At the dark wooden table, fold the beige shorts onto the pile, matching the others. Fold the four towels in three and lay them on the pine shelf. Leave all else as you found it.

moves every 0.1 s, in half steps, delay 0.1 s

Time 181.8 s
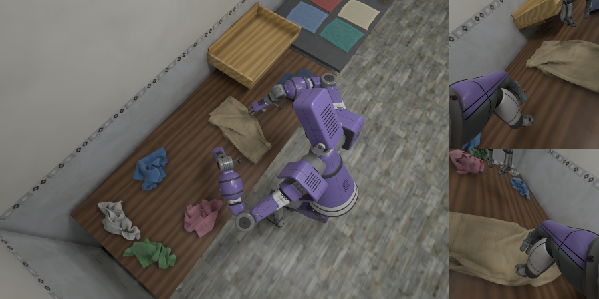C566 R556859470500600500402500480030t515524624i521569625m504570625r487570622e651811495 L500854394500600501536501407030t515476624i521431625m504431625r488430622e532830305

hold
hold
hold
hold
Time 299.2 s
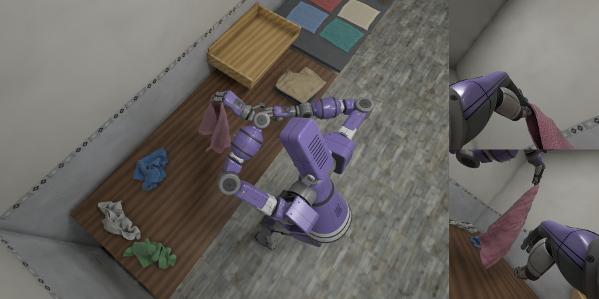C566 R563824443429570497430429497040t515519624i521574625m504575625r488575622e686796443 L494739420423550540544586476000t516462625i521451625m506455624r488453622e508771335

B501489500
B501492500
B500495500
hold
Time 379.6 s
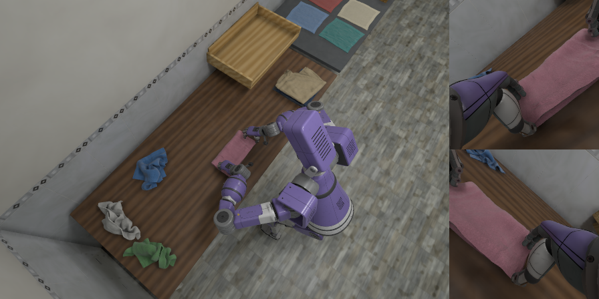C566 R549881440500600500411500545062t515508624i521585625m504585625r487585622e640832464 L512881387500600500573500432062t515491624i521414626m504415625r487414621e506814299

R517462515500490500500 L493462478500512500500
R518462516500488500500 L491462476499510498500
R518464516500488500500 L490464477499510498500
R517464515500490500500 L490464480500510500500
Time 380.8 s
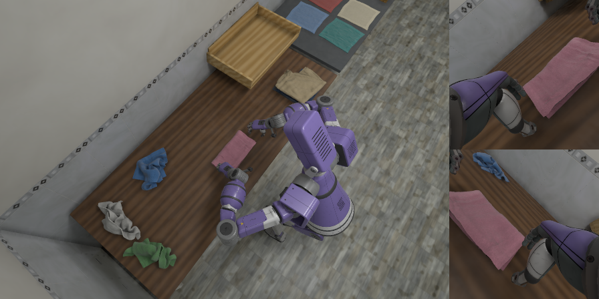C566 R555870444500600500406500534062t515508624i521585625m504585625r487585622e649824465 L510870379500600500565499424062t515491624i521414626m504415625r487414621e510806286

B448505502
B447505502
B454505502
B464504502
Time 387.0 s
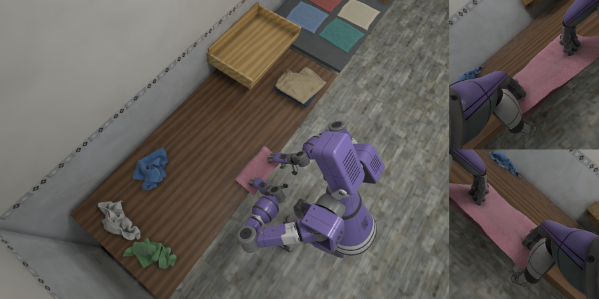C566 R586889401496600502412495547062t515508624i521585625m504585625r487585622e670841434 L557889364496600504567506426061t515491624i521415626m504415625r487414621e533825283

Li500499500
R500502500502500506500 L502502499504500505500
R503506498509500515500 L503506498511500511500
R505508496513500523500 L504508495518500517500m500500501
R506506498512500526500 L504506495522500519500
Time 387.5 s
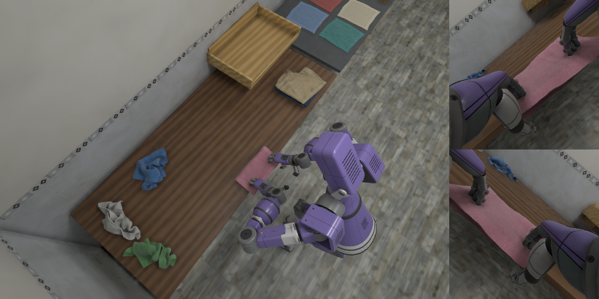C566 R586890400485599508413483546063t515508624i521585625m504585625r487585622e674843433 L557890364489599512566517427062t515491624i521415626m504415625r487414621e535829281

R506506498514500525500 L505506496522500519500
R505508496514500525500 L505508496522500519500
R505508496512500526500 L502508496522500519500e514524489
R506506498512500526500 L504508495520500520500e512522493
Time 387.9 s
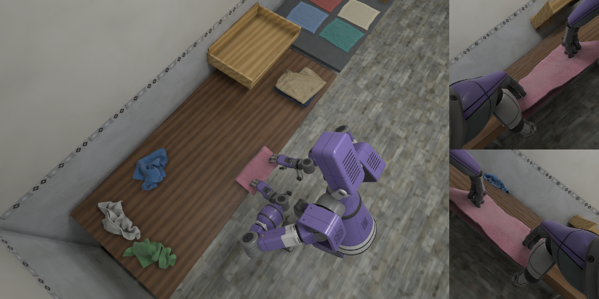C566 R586891400469594516417465544063t515508624i521586625m504586625r487585622e679845430 L558891364477594526563535431062t515491624i521414626m504415626r487414621e537833278

R503506498514500525500 L503506498521500521500e516524495
R500508500515500526500 L500506500523500520500
R498508501514500527500 L498508501523500520500
R498506501514500527500e507514487 L498508501522500519500
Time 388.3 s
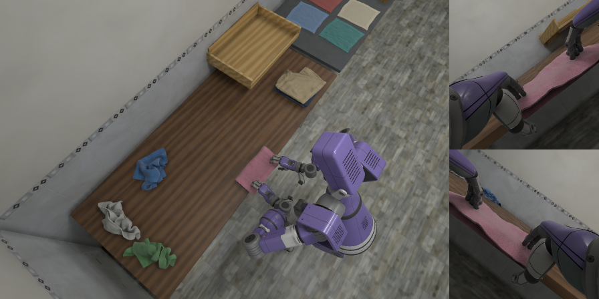C566 R586892401449582527428443538063t515508624i521586625m504586625r487585622e685849425 L557892364461582543555558440062t515491624i521414626m504415626r487414621e542840276

R498506501514500527500 L498506501523500520500
R500506503515500526500 L496506501523500520500
R496506505513500523500 L495506504518500517500e509516511
R490504507508500517500 L492504506513500513500
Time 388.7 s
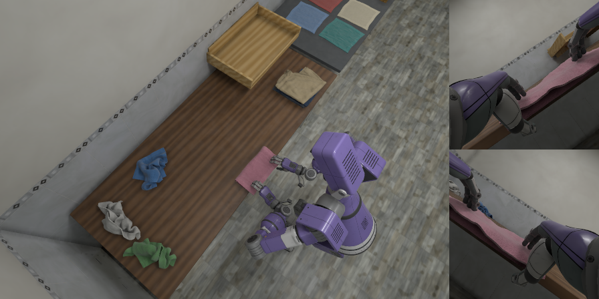C566 R585893401436569534439428532063t515508624i521586625m504586625r487585622e686851423 L556893365452569554547572449062t515491624i521414626m504415626r487414621e544844276

R489502506503500508500 L489500509508500507500
hold
hold
hold
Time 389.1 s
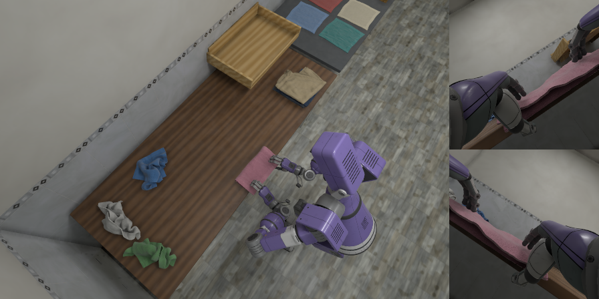C566 R583893402432564536443424530063t515508624i521586625m504586625r487585622e685853422 L555893366449564557543577453062t515491624i521414626m504415626r487414621e545845278

hold
Rt500504500i500497500m500497500r500497500 Lt500497500i500502500m500503500r500503500
Rt500507500i500495500m500495500r500495500 Lt500494500i500504500m500505500r500505500
Ri500495500m500495500 Lm500506500r500505500
Rt500505500i500495500m500495500r500495500 Lt500495500i500504500m500506500r500505500
Rt500504500i500495500m500495500r500495500 Lt500496500i500505500m500506500r500505500
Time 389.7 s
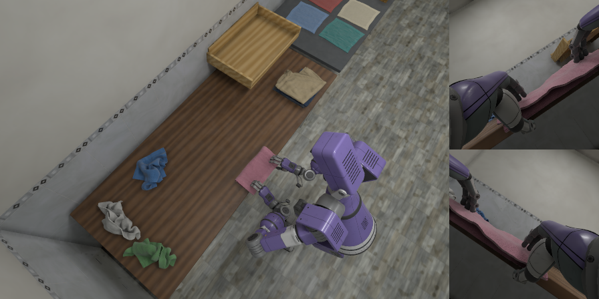C566 R583893402432564536443424530051t515514624i521580625m504580625r487580622e685853422 L555893366449564557543577452051t515486624i521418626m504421626r487420621e545845278

Rt500504500i500495500m500495500r500495500 Lt500496500i500505500m500506500r500505500
Ri500495500m500495500r500495500 Lt500496500i500505500m500506500r500505500
Rt500504500i500495500m500495500r500495500 Lt500496500i500506500m500506500r500505500
Ri500495500m500495500r500495500 Lt500496500i500506500m500506500r500505500
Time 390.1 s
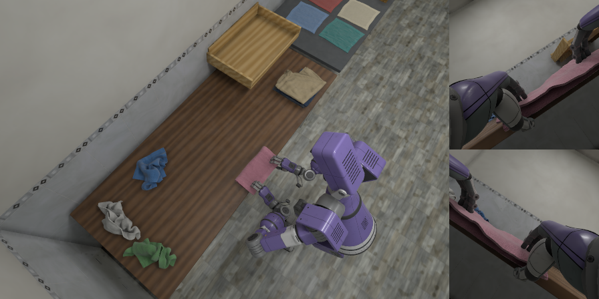C566 R583893402432564536443424530040t515518624i521574625m504574625r487574622e685853422 L555893366449564557543577452039t515481624i521425626m504428626r487426621e545845278

Rt500503500i500495500m500495500r500495500 Lt500496500i500506499m500506499r500505500
Rt500503500i500495500m500495500r500494500 Lt500496500i500506500m500506499r500505500
Rt500503500i500495500m500495500r500494500 Lt500496500i500505500m500506499r500505500
Rt500503500i500495500m500495500r500494500 Lt500496500i500504500m500505500r500505500
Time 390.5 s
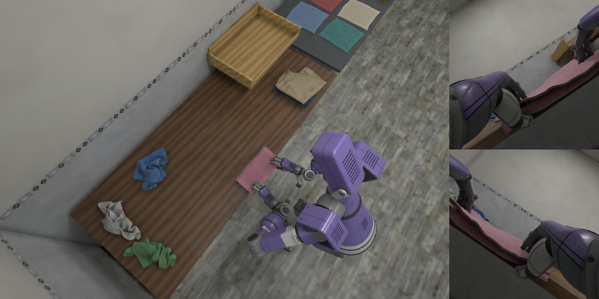C566 R583893402432564536443424530032t515521624i521569625m504569625r487568622e685853422 L555893366449564557543577453029t515477624i521431625m504434625r487432621e545845278

Rt500504500i500495500m500495500r500494500 Lt500496500i500506500m500505500r500505500
Ri500494500m500495500r500494500 Lt500495500m500506500r500505500
Rt500504501i500494500m500494500r500494500 Lt500495500i500505500m500506499r500505500
Rt500504500i500493499m500494499r500493499 Lt499495500i500507500m500507499r500505500
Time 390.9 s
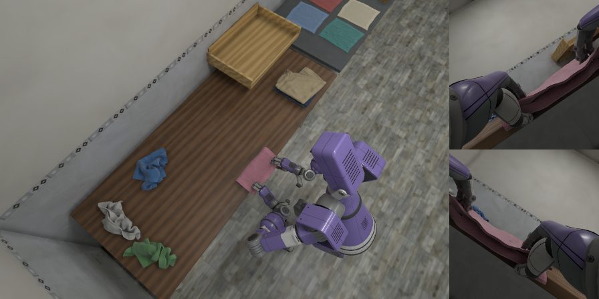C566 R583893402432564536443423530025t515524624i521565626m504564626r487562622e685853422 L555892366449564557543577453020t516473624i521436626m504438626r487437622e545845278

Rt500505500i500492499m500494499r500493499 Lt499495500m500507499r500505500
Rt500507499i500492499m500493499r500493499 Lt500495500i500507499m500504499r500506500
R501504502i500497499r500494499 Lt500494500i500509499m500501499r500506500
Rt499506499m500494499r500493499 Lt500493500r501507499
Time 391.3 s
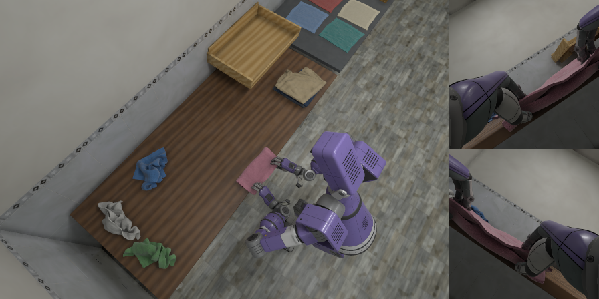C566 R583892402432564536444423530014t516530624i521560626m504559626r487555622e685853422 L555892366449564557543577453013t515468625i521441627m504440626r487442623e545845278

Rt499505500m500493499r501493499 Lt500492499i500504499r501508499
Rm500498499r501498499 Lr501506499
Rt500505500 Lt501484495i499513496m500506498r501505498
Rt500506500 Lt502474490i498520493m500509497r501507497
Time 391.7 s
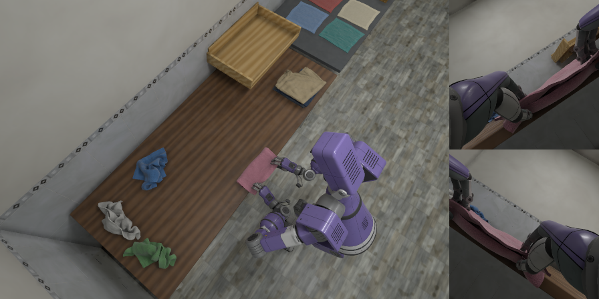C566 R583892402432564536443423530011t515533625i521561626m504558626r487555623e685853422 L555892366448564557543577453010t515466625i522441627m504440626r487444623e545845278

Rt500506500 Lt504466484i498525490m501511495r501508496
Rt500506500
Rt500507499r500498499 Li499524490m501510495
Rt499509499 Lr501506497
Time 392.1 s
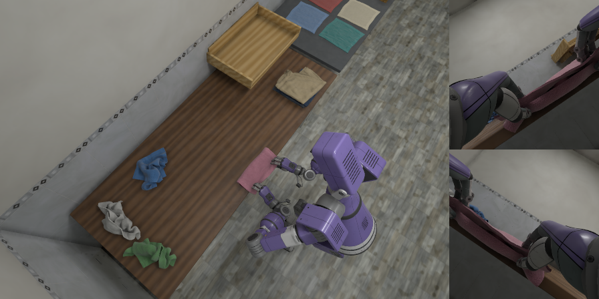C566 R583892402432564536443423530009t516537625i521562626m504559626r487555622e685853422 L555892366448563558543577453005t515463624i520443627m504442625r487445622e545845278

Rt499508499
Rt501515495i500491498m501494498r501497499
Rt502526489i499484495m501490496r501495498
Rt504534482i499479491m501487494r501494497 Lr501505498
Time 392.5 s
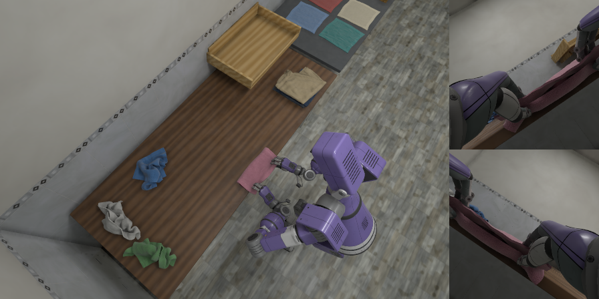C566 R583892402432564536443423530006t515540625i521562626m504560627r487556622e685853422 L555892366448563558542577453005t516463624i520443627m504442625r487445622e545845278

Rt504533483
Ri499479492
Rt504531484r500497499
hold
hold
Rr501496499
hold
hold
Rr500496498
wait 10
R501504502 L499506498
R500494503 L497496500496500498500
R497484502499500496500 L496486501
